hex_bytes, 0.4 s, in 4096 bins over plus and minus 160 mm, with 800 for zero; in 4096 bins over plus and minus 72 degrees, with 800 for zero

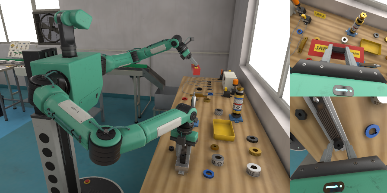R 163 579 787, 0 100 1, 87 0 -49, 37. L 348 301 1439, 68 73 -9, -13 0 -99, 35. Base. Camera 1467, -1 35 94, 100 1 0

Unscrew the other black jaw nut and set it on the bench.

8077FF8047FC7FBCFBA8C800800800800800800C57800800800
